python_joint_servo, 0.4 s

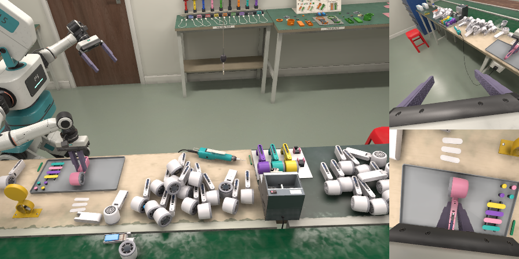R joints 89 71 -84 96 -94 97 -65, 449 -438 792, 0 -8 -100, -100 0 0, 19. L joints 108 50 -70 117 89 -78 38, 494 112 1043, 59 -38 -71, -54 -84 0, 128. Torso joints 203. Base. Camera 1036 -1428 1752, -4 79 -61, 100 0 -6
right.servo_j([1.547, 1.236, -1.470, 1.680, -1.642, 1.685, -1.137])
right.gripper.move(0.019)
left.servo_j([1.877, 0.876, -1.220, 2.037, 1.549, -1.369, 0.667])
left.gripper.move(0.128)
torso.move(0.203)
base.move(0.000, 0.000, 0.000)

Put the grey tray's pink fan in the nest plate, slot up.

right.servo_j([1.554, 1.237, -1.465, 1.682, -1.641, 1.695, -1.136])
right.gripper.move(0.012)
